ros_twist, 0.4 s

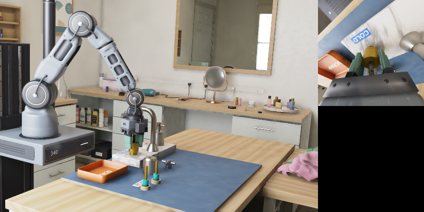R 385 178 83, 0 0 -100, 37 93 0, 39. Base. Camera 1169 -1075 470, -47 87 -15, 87 48 5

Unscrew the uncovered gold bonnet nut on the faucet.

twist: {linear: {x: 0.002, y: 0.000, z: 0.000}, angular: {x: 0.00, y: 0.00, z: 1.97}}
gripper: {position: 0.000}
cmd_vel: {linear: {x: 0.000, y: 0.000}, angular: {z: 0.000}}
